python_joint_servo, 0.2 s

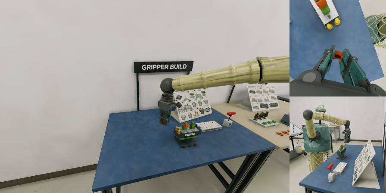R joints 141 37 48 113 -55 -71 2, 648 -146 177, 0 1 -100, -80 59 0, 23. Torso joints 523. Base. Camera 143 -3 558, 92 -3 -39, -3 -100 0
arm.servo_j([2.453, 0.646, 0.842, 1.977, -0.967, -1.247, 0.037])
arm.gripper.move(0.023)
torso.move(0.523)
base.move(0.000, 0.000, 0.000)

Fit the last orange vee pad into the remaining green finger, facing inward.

arm.servo_j([2.465, 0.766, 0.862, 1.969, -1.005, -1.356, -0.315])
arm.gripper.move(0.000)
torso.move(0.524)
